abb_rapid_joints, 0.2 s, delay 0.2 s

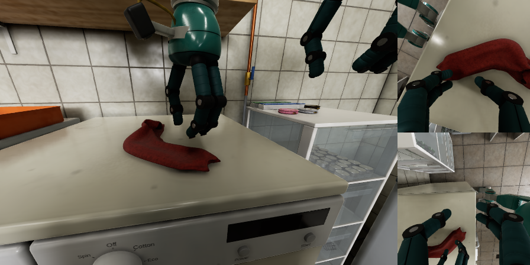R joints 114 92 -61 133 116 -96 -109, 351 -238 154, 0 0 -100, -100 1 0, 45, tips 0 -32 146, 12 31 147, -12 30 146. L joints 132 35 -90 105 -76 80 125, 408 -35 68, 7 8 -99, 87 49 10, 40, tips 0 29 145, 12 -28 147, -12 -28 146. Torso joints 399. Base. Head -10 18. Camera 190 -16 119, 94 -16 -31, -17 -99 0
T_ROB_R: MoveAbsJ [113.8,91.6,-61.2,133.1,116.3,-96.1,-108.8], vmax, fine, tool0;
T_ROB_R: g_MoveTo 45.1;
T_ROB_R: Set_thumb [0.0,-31.8,145.5];
T_ROB_R: Set_index [11.5,30.6,146.7];
T_ROB_R: Set_middle [-11.5,30.1,146.2];
T_ROB_L: MoveAbsJ [132.5,35.2,-89.8,105.1,-76.2,80.5,125.0], vmax, fine, tool0;
T_ROB_L: g_MoveTo 40.1;
T_ROB_L: Set_thumb [0.0,29.1,145.4];
T_ROB_L: Set_index [11.5,-28.0,146.6];
T_ROB_L: Set_middle [-11.5,-28.2,146.5];
Set_torso [398.7];
Set_base [0.0,0.0,0.0];
Set_head [-9.9,17.9];

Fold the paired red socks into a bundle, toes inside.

T_ROB_R: g_MoveTo 45.0;
T_ROB_R: Set_thumb [0.0,-32.3,145.5];
T_ROB_R: Set_index [11.5,30.1,146.7];
T_ROB_R: Set_middle [-11.5,30.2,146.1];
T_ROB_L: MoveAbsJ [133.8,33.4,-89.6,106.5,-74.2,78.3,144.4], vmax, fine, tool0;
T_ROB_L: g_MoveTo 39.8;
T_ROB_L: Set_thumb [0.0,28.9,145.4];
T_ROB_L: Set_index [11.5,-27.9,146.7];
T_ROB_L: Set_middle [-11.5,-27.9,146.4];
